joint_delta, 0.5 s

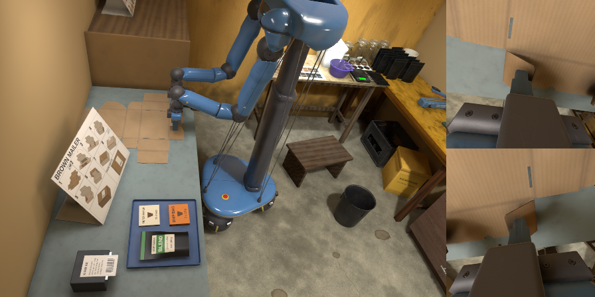R joints -26 12 89 0 -101 21, 466 -26 856, 0 -1 -100, 9 -100 1, 0. L joints -10 4 100 0 -104 15, 453 152 857, 0 0 -100, 8 -100 0, 0. Torso joints 738. Base. Camera 418 1443 1983, -14 -71 -69, -99 4 16

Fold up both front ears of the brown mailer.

R475516408503576526500 L470509420503572531500 B500500500
